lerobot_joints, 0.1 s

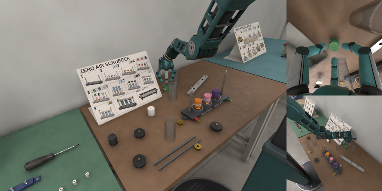R joints 25 29 56 32 -59 124, 556 -163 872, 0 0 -100, -93 -36 0, 50, tips 0 -33 152, 29 17 153, -29 17 153. Torso joints 811. Base. Camera -113 436 1336, 72 -45 -53, -57 -82 -8
{"j1.pos": 24.6, "j2.pos": 28.7, "j3.pos": 55.9, "j4.pos": 32.4, "j5.pos": -58.7, "j6.pos": 123.7, "grip.pos": 34, "thumb_x.pos": 0.0, "thumb_y.pos": -33.2, "thumb_z.pos": 152.3, "index_x.pos": 29.0, "index_y.pos": 16.8, "index_z.pos": 152.6, "middle_x.pos": -29.0, "middle_y.pos": 16.7, "middle_z.pos": 152.5, "t1.pos": 811.0, "forward.pos": 0.0, "left.pos": 0.0, "turn_left.pos": 0.0}

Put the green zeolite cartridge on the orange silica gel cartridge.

{"j1.pos": 24.7, "j2.pos": 29.0, "j3.pos": 54.4, "j4.pos": 32.8, "j5.pos": -57.6, "j6.pos": 123.0, "grip.pos": 34, "thumb_x.pos": 0.0, "thumb_y.pos": -33.8, "thumb_z.pos": 153.0, "index_x.pos": 28.9, "index_y.pos": 17.1, "index_z.pos": 152.5, "middle_x.pos": -28.9, "middle_y.pos": 17.1, "middle_z.pos": 152.5, "t1.pos": 811.0, "forward.pos": 0.0, "left.pos": 0.0, "turn_left.pos": 0.0}
